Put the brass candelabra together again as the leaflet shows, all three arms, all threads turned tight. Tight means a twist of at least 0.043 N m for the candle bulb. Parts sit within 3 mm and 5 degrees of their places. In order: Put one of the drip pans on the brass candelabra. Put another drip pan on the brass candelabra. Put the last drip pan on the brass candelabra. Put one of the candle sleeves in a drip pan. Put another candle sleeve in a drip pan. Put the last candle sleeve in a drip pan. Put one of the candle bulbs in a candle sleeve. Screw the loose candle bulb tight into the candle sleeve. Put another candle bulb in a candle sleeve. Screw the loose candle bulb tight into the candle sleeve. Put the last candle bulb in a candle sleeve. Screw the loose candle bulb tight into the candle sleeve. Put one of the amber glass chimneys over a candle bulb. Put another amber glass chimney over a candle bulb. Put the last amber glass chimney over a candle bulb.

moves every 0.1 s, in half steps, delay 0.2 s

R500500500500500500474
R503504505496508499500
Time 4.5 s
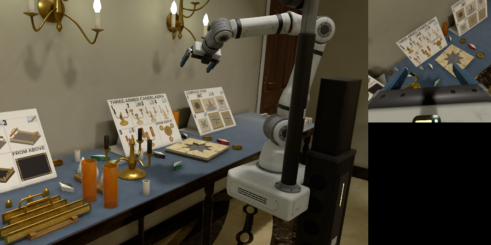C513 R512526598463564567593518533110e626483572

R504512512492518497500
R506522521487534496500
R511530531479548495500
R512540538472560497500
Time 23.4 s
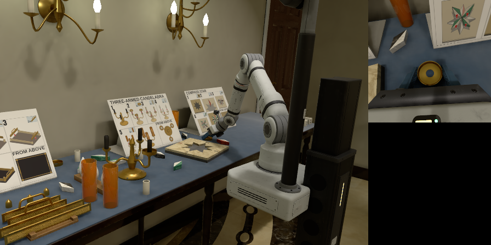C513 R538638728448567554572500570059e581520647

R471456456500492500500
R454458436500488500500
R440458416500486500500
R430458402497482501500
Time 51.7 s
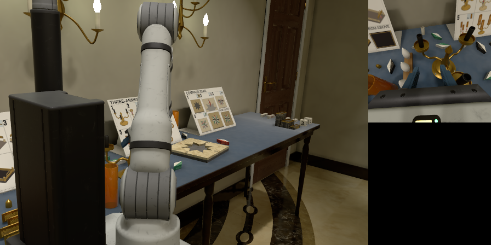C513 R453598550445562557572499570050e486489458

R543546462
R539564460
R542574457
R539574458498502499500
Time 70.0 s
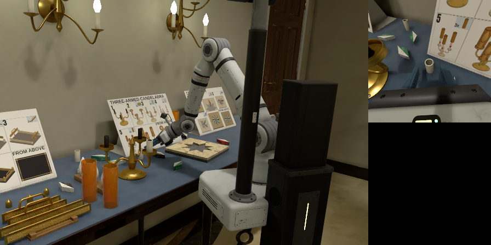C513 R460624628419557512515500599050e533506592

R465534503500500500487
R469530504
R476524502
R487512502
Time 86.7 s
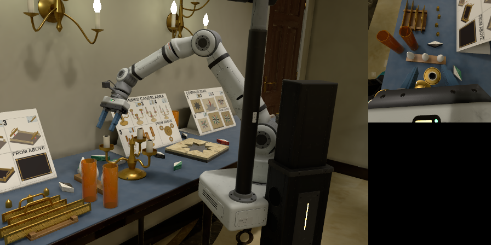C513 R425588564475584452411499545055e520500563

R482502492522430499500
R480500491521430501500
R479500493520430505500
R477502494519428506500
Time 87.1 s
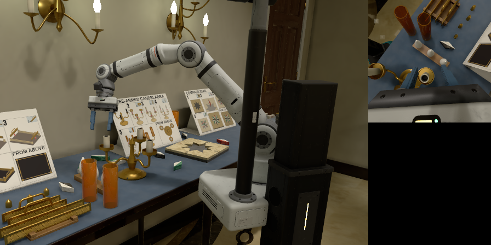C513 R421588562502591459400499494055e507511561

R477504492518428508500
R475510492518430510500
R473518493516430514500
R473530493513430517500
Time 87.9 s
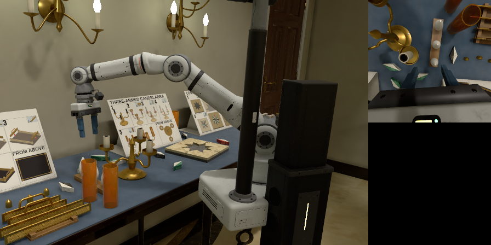C513 R411595559511599494456499410055e496522552

R483558494502462511500
R491540495501476509500
R497520497
hold
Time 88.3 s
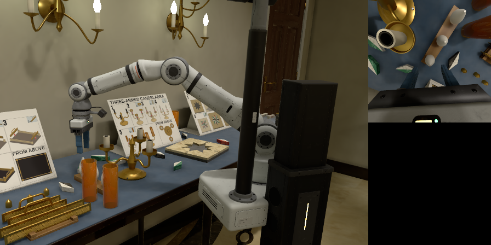C513 R406610557502600500493500400055e494525549

R500500500500500500500
hold
R500502500
R500514500
R500530500
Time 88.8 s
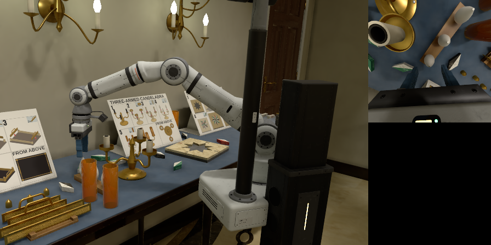C513 R405612557500600500498500400055e494525549

R500542500
R501546498
R503548499
R503548499500500500491
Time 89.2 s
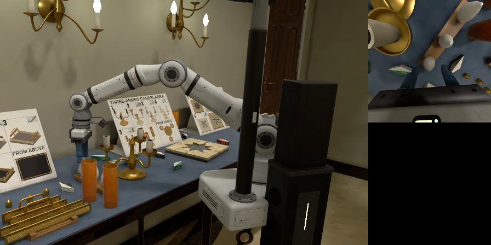C513 R405619557500600500498500400055e492527549

R500540500
R500528500
R500514500
hold
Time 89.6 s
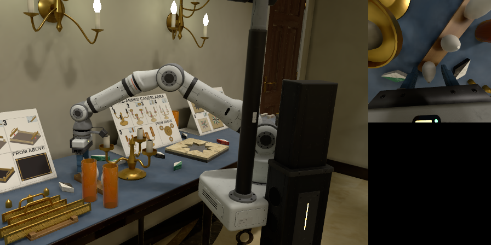C513 R406629556500600500498500400051e490531549

hold
R500500500500500500483
hold
hold
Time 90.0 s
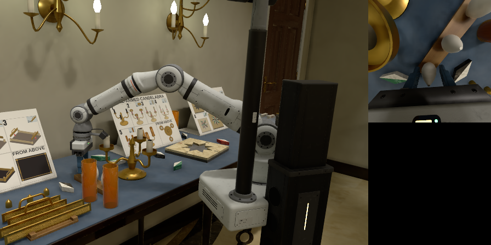C513 R406630556500600500498500400042e490532549

hold
hold
R500500500500500500496
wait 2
R500482500
R502460501
R506434502500494500500
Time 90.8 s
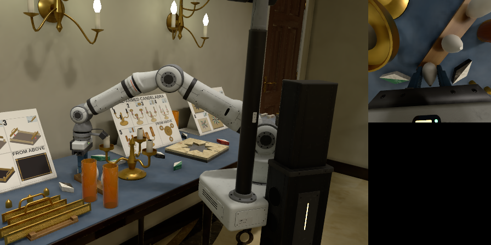C513 R406630556500600500498500400033e490532549

R509420505500486500500
R515406511500474500500
R523398514500464500500
R528396518500456500500
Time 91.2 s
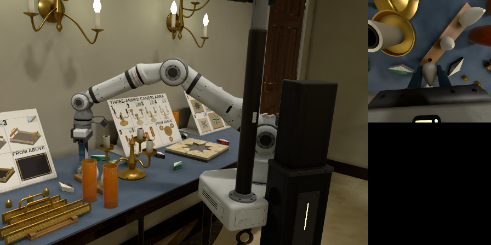C513 R407615557500600500505500400033e493526549

R530398519500452500500
R532404519501448498500
R535412520501444498500
R535430520498442499500
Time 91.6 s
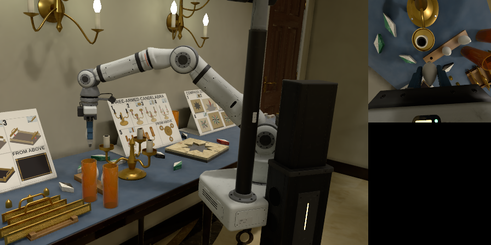C513 R413593561499600499537500407033e502514550

R535450520498444499500
R533472520501444498500
R532490517501448498500
R526504515501456498500
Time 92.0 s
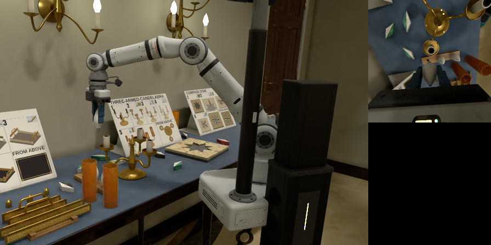C513 R420580565500600498572499430033e510506552

R519510513500466500500
R513518506500478500500
R508522503500490500500
R504516501500496500500
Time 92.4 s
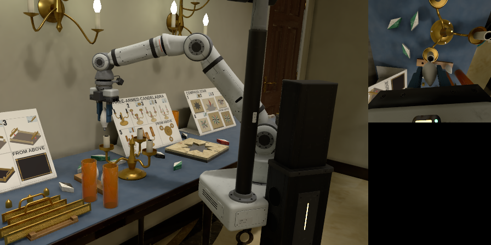C513 R425581568501600499589498455033e514503553

hold
R500500500
hold
hold
R503504499
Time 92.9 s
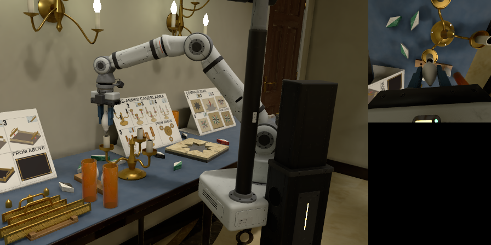C513 R426584568501600498590498457033e514503553

R504508499
R503510499
R500510500
R501510498
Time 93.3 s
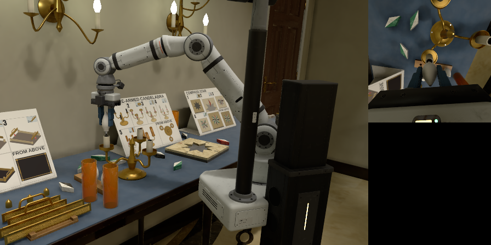C513 R426585568502600498590498457033e514503553

R503508499
R502508501
R500508500
hold
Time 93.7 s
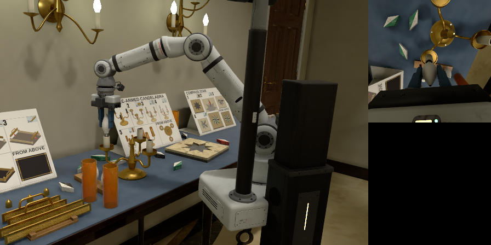C513 R426587568502600498590498457033e514503553

R500502500
hold
hold
R500500500500546500500
R500502500500592500500
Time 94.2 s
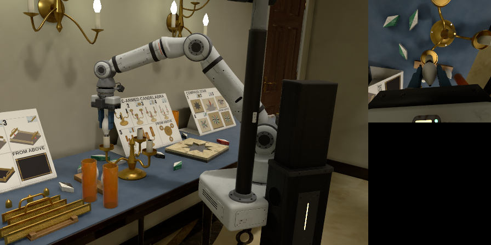C513 R426588568502600498590498457033e514503553

R502502501498610499500
R503502499498610499500
R503502499498612499500
R503502499498614499500
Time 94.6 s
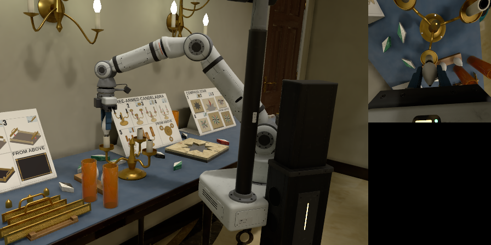C513 R426588568500600498548498412033e514503553

R503502499498614499500
R503502497498612499500
R503502497497612501500
R503502497497612501500
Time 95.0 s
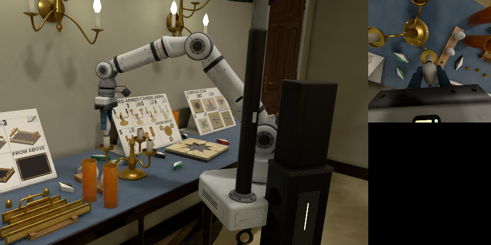C513 R426588568499600499468499405033e515502553

R503502497497612501500
R504500495496612501500
R502500494496612501500
R502500494497612501500
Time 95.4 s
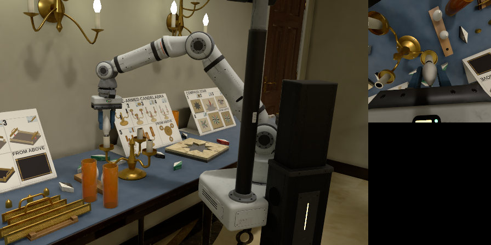C513 R426588569498600501409498459033e515502552

R502500494497612501500
R502500494497614501500
R500500494497614501500
R499500496499612502500
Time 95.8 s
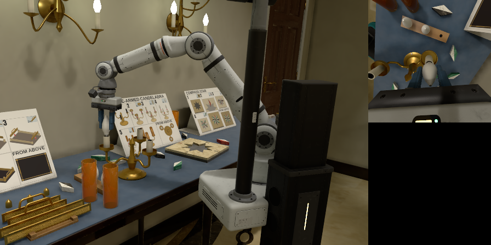C513 R426588569499600502408498539033e515502552

R499500496500612500500
R499500496498604499511
R499500496499566502500
R499500496499526502500
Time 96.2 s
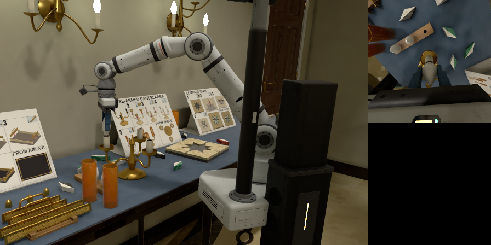C513 R426588568501600503466498594033e514502552

hold
R499500502498492499500
R500500500498454499500
R500500500496414499500
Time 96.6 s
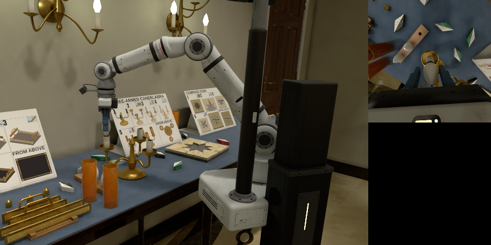C513 R426588568500600502486498599044e514503552

R502498501498394499500
R500500500500392500500
R501500498500392500500
R501500498500390500500
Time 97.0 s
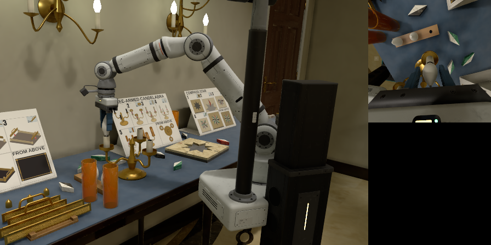C513 R426588568500600500431500572044e514503552

R500500500500390500500
R500498500500390500500
R500498500501390498500
R500500500503392499500
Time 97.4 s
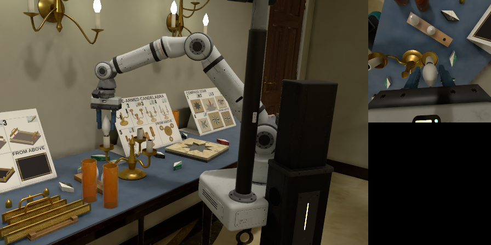C513 R426589568500600500400500501044e514502552

R500500500502392501500
R500500500500390500500
R502500501500390500500
R500500500500390500500
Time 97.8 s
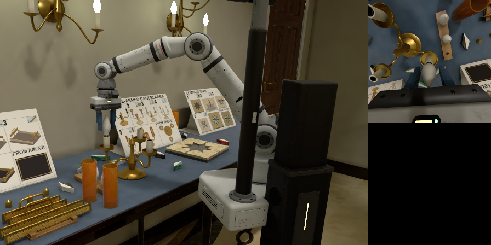C513 R426588568500600500430500429044e514503552

R500498500502390501500
R500500500502390501500
R500500500503392499500
R500500500503392499500
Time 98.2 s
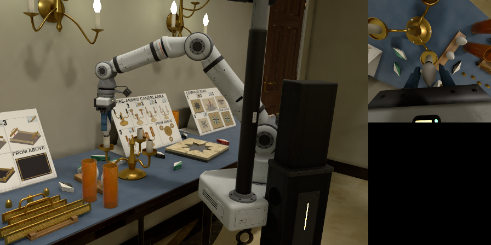C513 R426588568500600500503500400044e514502553

R500500500500390500500
R500500500500390500500
R500498500502390501500
R501500498502390501500
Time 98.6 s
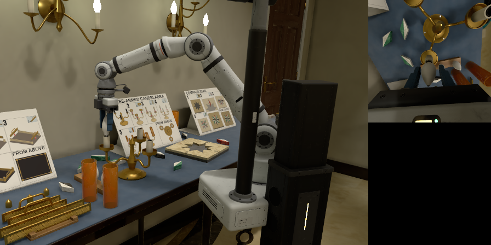C513 R426589568500600500574500433044e514503553

R501500498503392499500
R500500500501392498500
R500500500500390500500
R501500503500390500500
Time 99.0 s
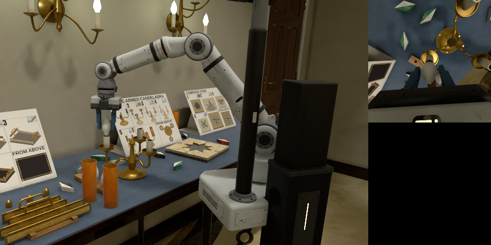C513 R426589568500600500600500506044e514503552

R502498501502390501500
R500500500502398501486
R500500500500436500500
R500498500500476500500
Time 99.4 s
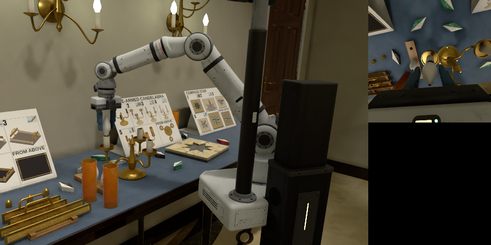C513 R426589568500600500565500576044e514503553

hold
hold
hold
R499500497500500500495
hold
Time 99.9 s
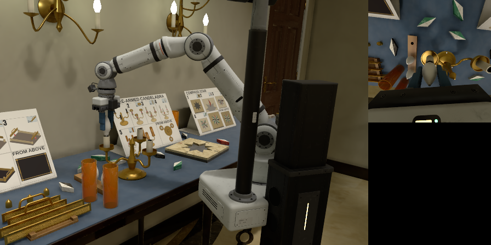C513 R427589568500600500549500587033e514502553

hold
R499500497500546500500
R499500497498590499500
R499500497497610501500
R499500497499610502500
R499500497499610502500
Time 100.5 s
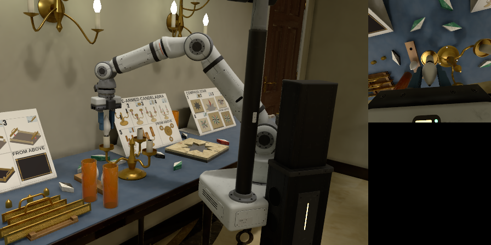C513 R427589568500600500580500560033e514503553

R501500498497610501500
R501500498497610501500
R501500498497610501500
R501500498499610502500
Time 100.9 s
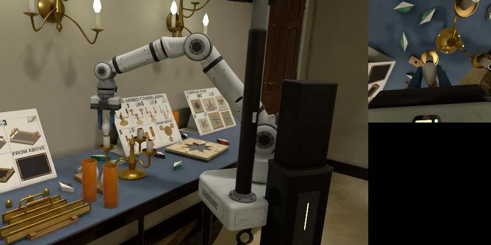C513 R426589568500600500599500484033e514503553

R501500498499610502500
R503500499499610502500
R503500497499610502500
R503500497500610500500
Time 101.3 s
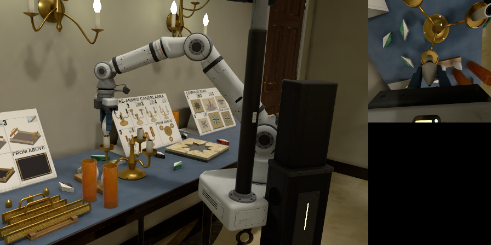C513 R426589568500600500557500418033e514503553

R503500497498610499500
R503500497498610499500
R504500495498610499500
R504500495498610499500
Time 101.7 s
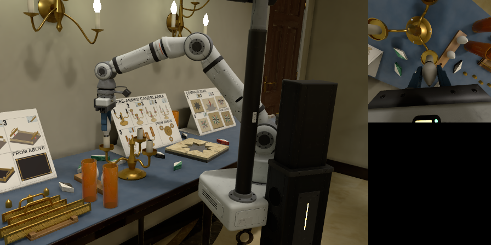C513 R426589568500600501481500402033e514503553

R504500495497610501500
R502500494497610501500
R502500494496610501500
R502500494496610501500
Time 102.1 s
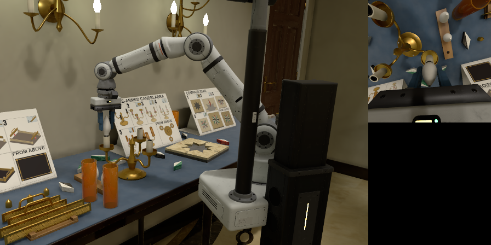C513 R426589569500600501416501446033e514503552

R502500494497610501500
R500500494499610502500
R500500494499610504500
R500500494499608504500
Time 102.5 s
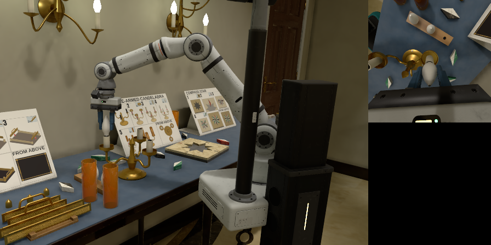C513 R426589569501600501401501513033e514503553

R500500494499608504500
R500500494499610502500
R499500496499604502511
R499500496499566502500
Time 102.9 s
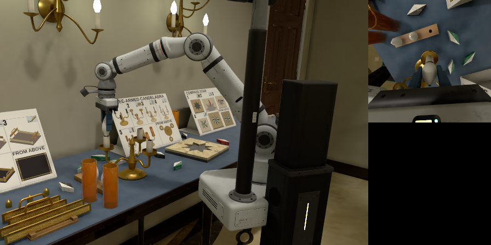C513 R427589569500600500448500585033e514503553

hold
R500500500500504500500
R500498500500492500500
R500500500500456500500
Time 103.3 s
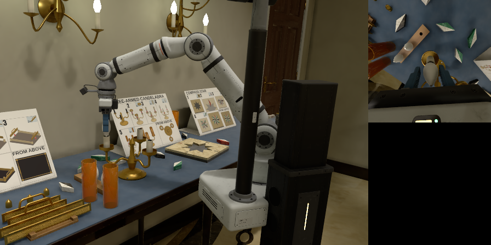C513 R426589568500600500485500599044e514503552

R500500500500416500500
R500500500500394500500
R500498500502390501500
R500498500502390501500
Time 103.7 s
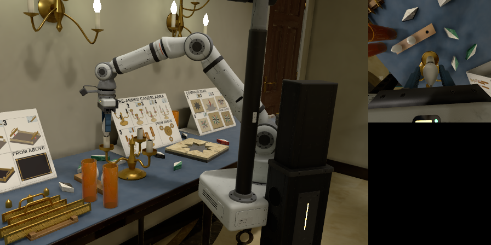C513 R426589568500600500447500585044e514503553

R500500500501390498500
R500500500501390498500
R500500500500392500500
R500500500502392501500
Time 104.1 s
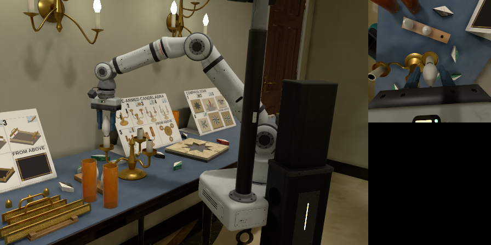C513 R426589568500600500402500520044e514503553

R500500500502390501500
R500500500501390498500
R502498501501390498500
R500500500500390500500
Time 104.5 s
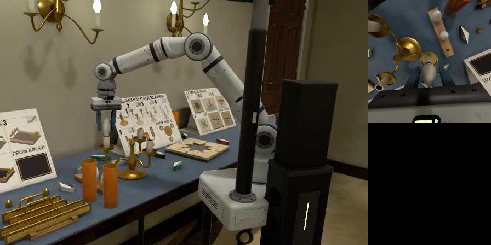C513 R426589568500600500418500443044e514503552

R501500498500392500500
R500500500502392501500
R500500500502390501500
R500500500502390501500
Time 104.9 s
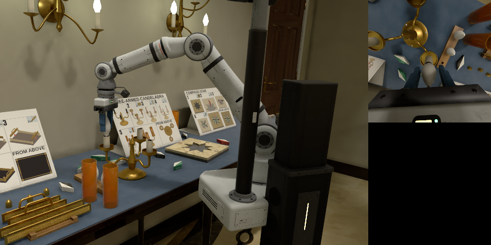C513 R426589568500600500483500401044e514503553

R500498500501390498500
R500498500501390498500
R500500500502392501500
R502500501502392501500
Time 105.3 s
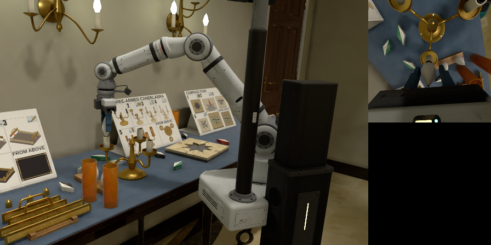C513 R426589568500600500559500420044e514503553

R500500500500390500500
R500500500500390500500
R500500500502390501500
R501498498502390501500
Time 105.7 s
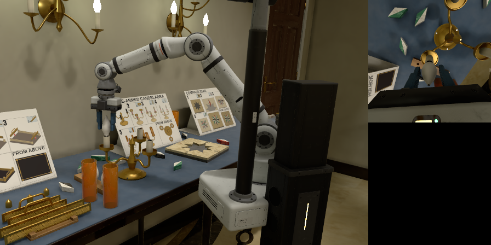C513 R426589568500600500599500487044e514503553

R500500500500390500500
R500500500500392500500
R500500500502398501500
R501498498502436501500
